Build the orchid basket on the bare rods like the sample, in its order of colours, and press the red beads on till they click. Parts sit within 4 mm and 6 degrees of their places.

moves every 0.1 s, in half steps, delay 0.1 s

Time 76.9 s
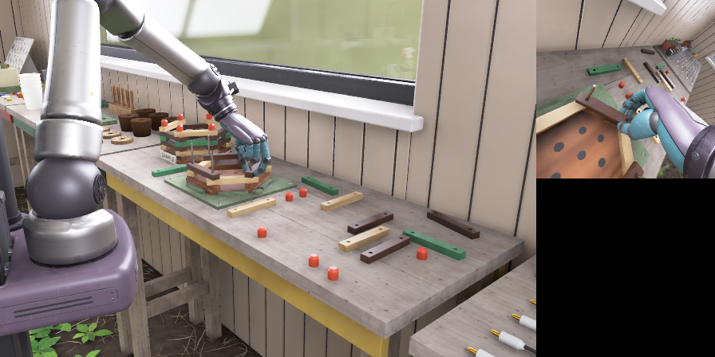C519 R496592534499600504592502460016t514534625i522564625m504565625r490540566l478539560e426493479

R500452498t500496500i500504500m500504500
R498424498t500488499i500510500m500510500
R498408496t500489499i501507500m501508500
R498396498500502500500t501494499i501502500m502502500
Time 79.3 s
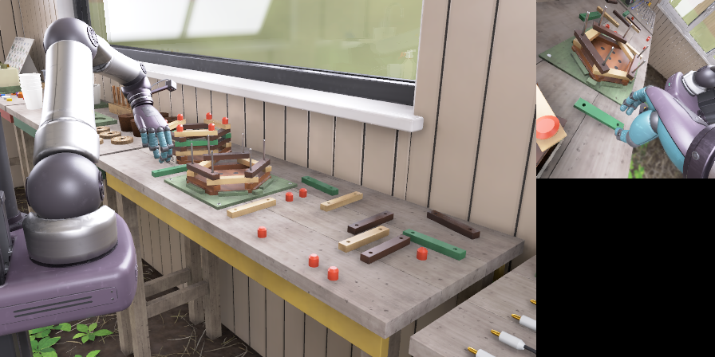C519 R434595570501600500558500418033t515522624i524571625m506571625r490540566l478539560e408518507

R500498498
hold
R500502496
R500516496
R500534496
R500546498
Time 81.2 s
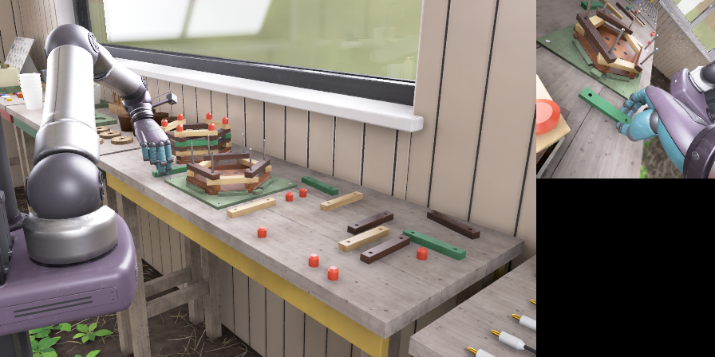C519 R434604570500600500558500418015t516534625i522565625m503564625r490540566l478539560e407521508

Rt499514496
Rt498514496
hold
hold
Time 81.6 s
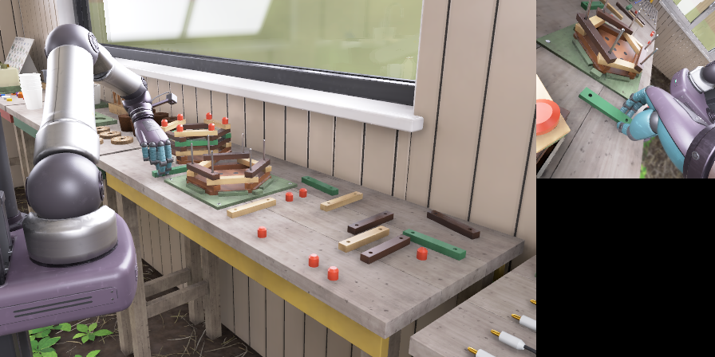C519 R434604570500600500558500418015t515534625i522565625m503564625r490540566l478539560e407521508

R500476498500498500500
R502452496500494500500
R511426487502482500500
R524414474502470500500
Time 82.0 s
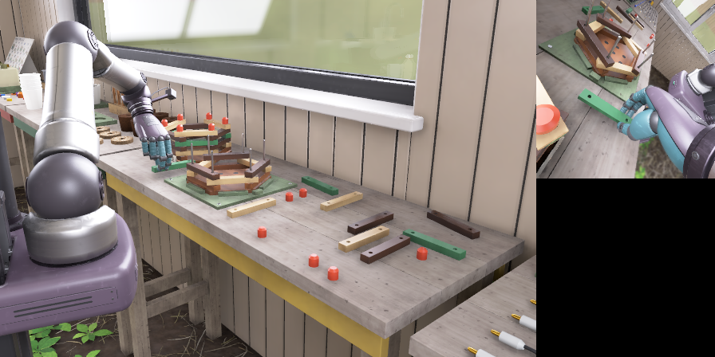C519 R434599570500600500560500420015t515534625i522565625m503565625r490540566l478539560e408520507

R543408459502460500500
R557410448502458500500
R564414442502456500500
R566418439502456500500
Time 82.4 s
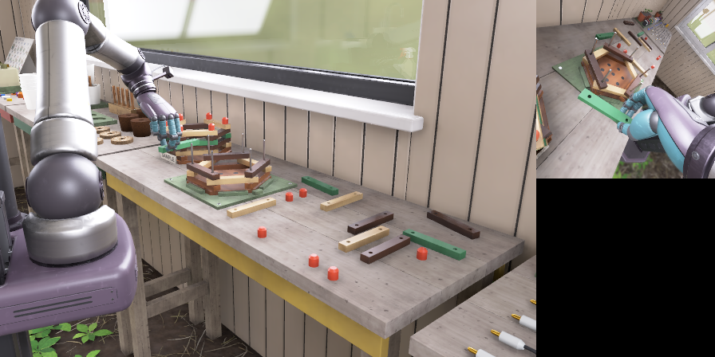C519 R442584563500600502577501436015t515534625i522565625m503565625r490540566l478539560e409506496

R570428437502458500500
R570442437502460500500
R562464444502466500500
R547480457502474500500
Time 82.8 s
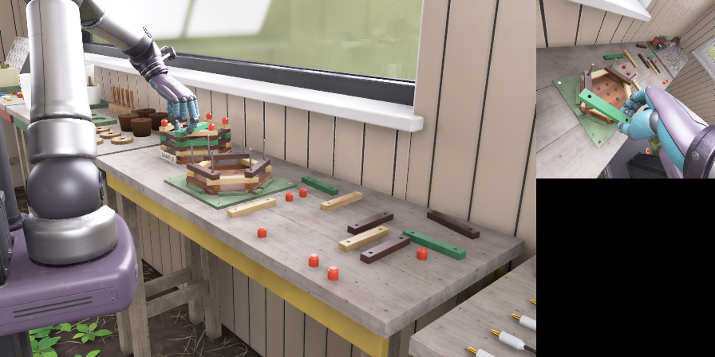C519 R454572552499600503591503458015t515534625i522565625m503565625r490540566l478539560e414493478

R528492474
R511496487
hold
hold
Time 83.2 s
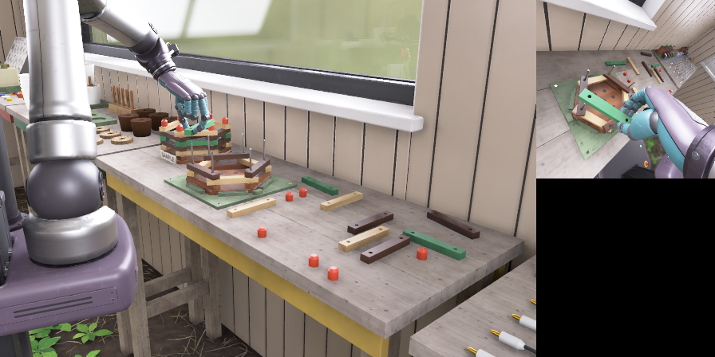C519 R459570548498600503594503466015t515534625i522565625m503565625r490540566l478539560e417490470

R500512498500500502500
R500524500500502504500
R502532500
R502530500
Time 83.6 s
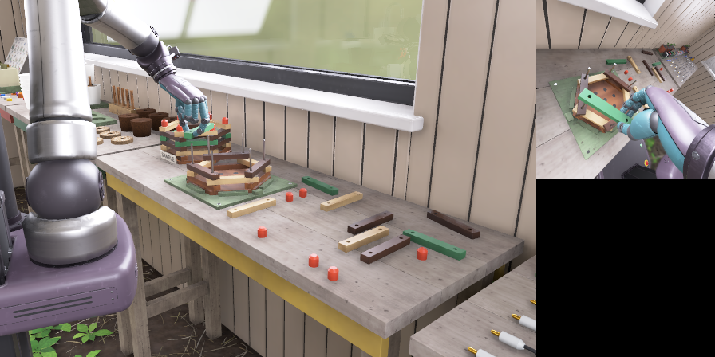C519 R459573548497600503594504466015t515534625i522565625m503565625r490540566l478539560e417490471

R500528498
R500530498
R500542498
R500554496
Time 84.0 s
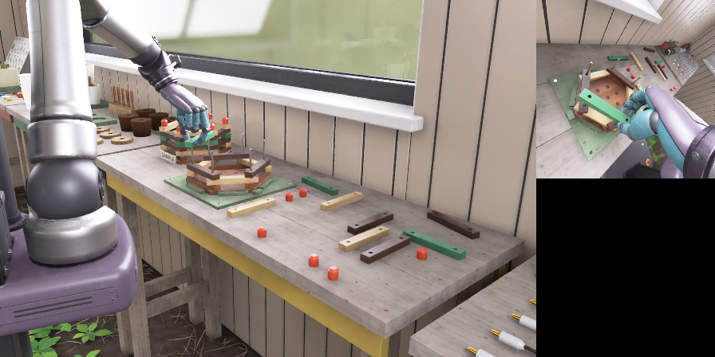C519 R459578548497600503594504465015t515534625i522565625m503565625r490540566l478539560e417491473

R500556498
R500550498
R500532498
hold
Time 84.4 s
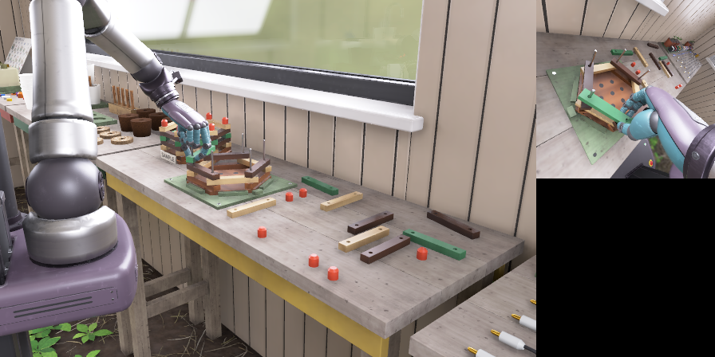C519 R459589548497600503594504465015t515534625i522565625m503565625r490540566l478539560e416493478

hold
hold
R500498498t500510497i500495499m500495498
R500492498t500504499i500498499m500498499
R500476498t500499500i500501500m500501500
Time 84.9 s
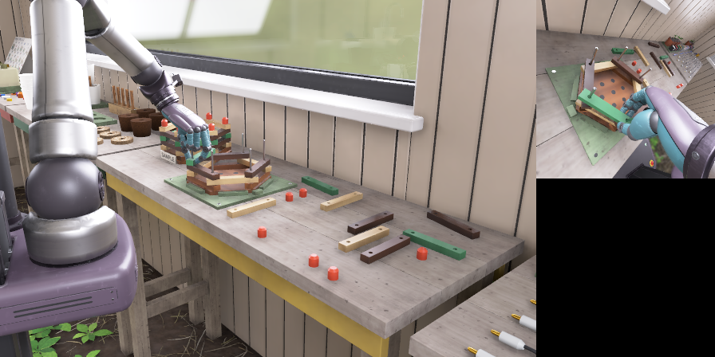C519 R459589548497600503594504465016t515534625i522565625m503565625r490540566l478539560e416493478

R500452498500498500500t500497500i500503500m500503500
R500426498500496500500t500495500i500505500m500505500
R504410498500492500500t500488499i501508500m501508500
R530418492500482500500t500491499i501504500m502504500
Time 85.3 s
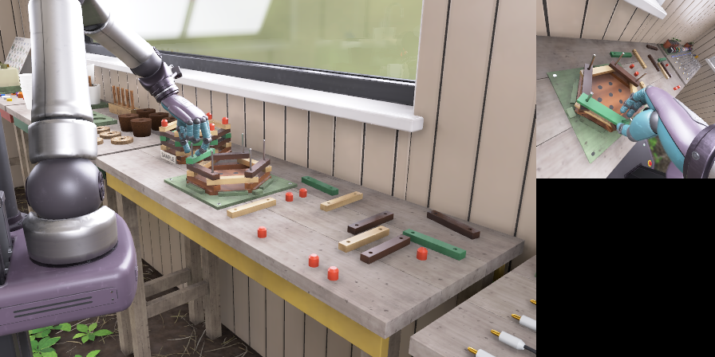C519 R459582548497600503594504466022t515531625i522568625m503568625r490540566l478539560e416491475

R561438486500472498500i501500500m503500500
R593466482500466498500t500499500
R611490478498466498500
R619510478498466498500
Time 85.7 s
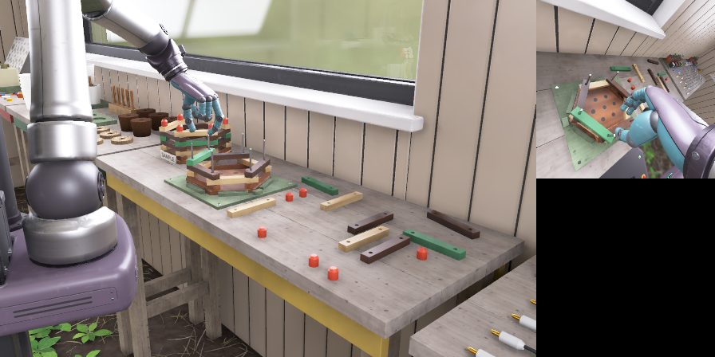C519 R468570547497600503598504480034t515522624i523571625m506571625r490540566l478539560e420488467

R619524476500466498500i501500500
R617532476500464498500
R615540476500466498500
R615544476500466496500
